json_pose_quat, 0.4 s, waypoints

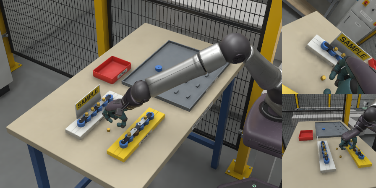R 603 346 56, 0 1 -100, 100 -8 0, 11, tips 18 28 106, 17 66 108, 6 43 74, -10 40 66, -22 39 60. Camera -27 1287 1125, 37 -68 -63, -88 -48 0
{"arm": {"position": [0.603, 0.346, 0.056], "rotation": [0.002, -0.736, -0.676, -0.004], "gripper": 0.011, "thumb": [0.018, 0.028, 0.106], "index": [0.017, 0.066, 0.108], "middle": [0.006, 0.043, 0.074], "ring": [-0.010, 0.040, 0.066], "little": [-0.022, 0.039, 0.060]}}

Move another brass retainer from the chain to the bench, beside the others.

{"arm": {"position": [0.534, 0.359, 0.056], "rotation": [0.001, -0.737, -0.676, -0.002], "index": [0.018, 0.066, 0.107], "little": [-0.021, 0.039, 0.059]}}
